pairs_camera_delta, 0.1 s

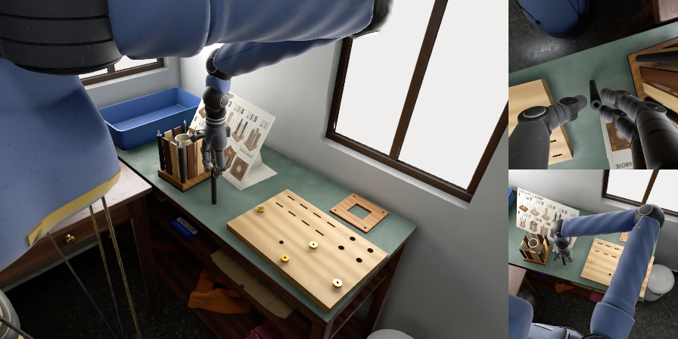R -133 -1 1238, -8 80 60, -42 -57 70, 19, tips 0 -21 176, 15 20 178, -15 20 178. Camera 1611, 5 -83 -56

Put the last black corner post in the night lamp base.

position x=+0 y=+0 z=+0 grip=-6 thumb thumb_x=+0 thumb_y=+4 thumb_z=+0 index index_x=+0 index_y=-5 index_z=+0 middle middle_x=+0 middle_y=-5 middle_z=+0
